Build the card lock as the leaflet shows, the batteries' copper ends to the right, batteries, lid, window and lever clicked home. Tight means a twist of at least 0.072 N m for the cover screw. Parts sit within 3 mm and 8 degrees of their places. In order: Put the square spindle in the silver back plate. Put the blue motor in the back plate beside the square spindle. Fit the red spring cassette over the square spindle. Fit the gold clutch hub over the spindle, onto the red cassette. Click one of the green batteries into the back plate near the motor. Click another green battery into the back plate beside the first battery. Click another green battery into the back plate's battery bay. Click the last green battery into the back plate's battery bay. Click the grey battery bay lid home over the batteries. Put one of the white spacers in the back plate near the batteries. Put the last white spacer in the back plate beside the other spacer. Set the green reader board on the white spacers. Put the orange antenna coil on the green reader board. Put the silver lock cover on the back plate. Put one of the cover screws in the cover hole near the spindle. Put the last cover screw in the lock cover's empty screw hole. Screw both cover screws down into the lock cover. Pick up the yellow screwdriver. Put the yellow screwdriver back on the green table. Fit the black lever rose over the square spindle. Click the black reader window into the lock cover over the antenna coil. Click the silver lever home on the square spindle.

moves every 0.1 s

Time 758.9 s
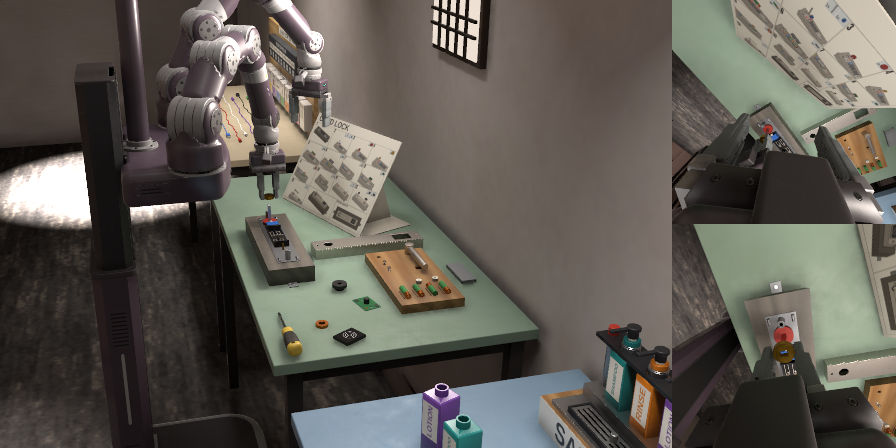C522 R452703800500600500597500526030e441589762 L482659835500600499588500453094e437555810

R500502496
R500503495
R499504495500501500500
R499504496
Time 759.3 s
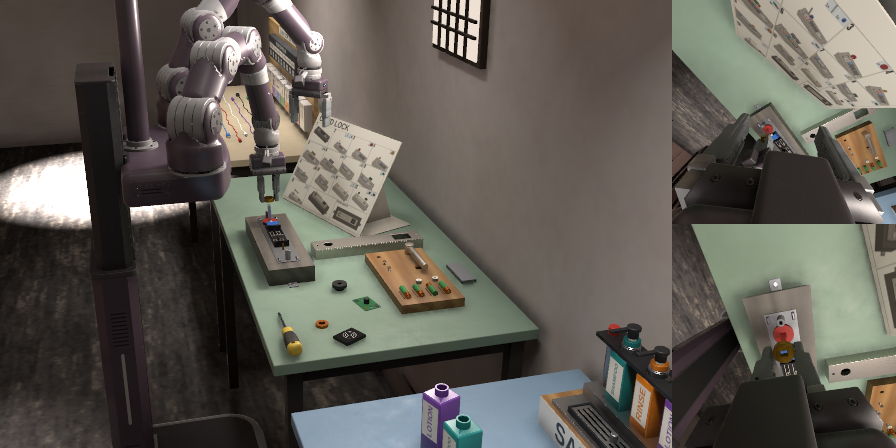C522 R452705799500600500597500525030e441590762 L482659835500600499588500453094e437555810

R500504497
R500504498
R499503498
R499503499
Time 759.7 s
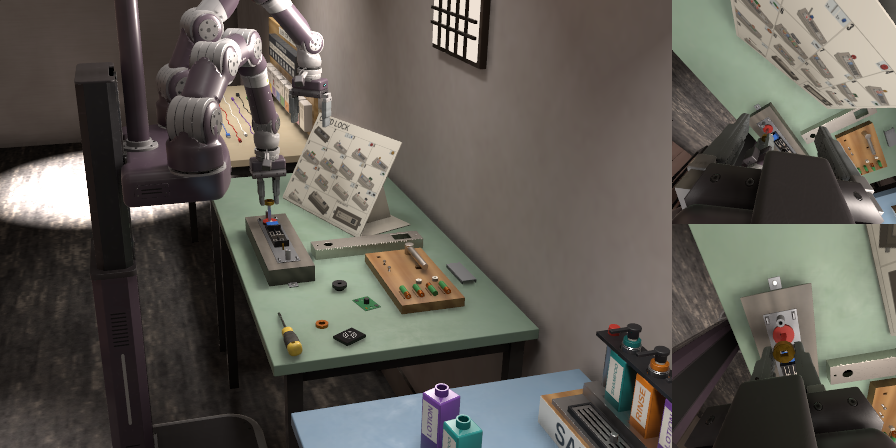C522 R452707798500600500597500525030e441591763 L482659835500600499588500453094e437555810

R499502499
R500502499
R500503498
R500503498
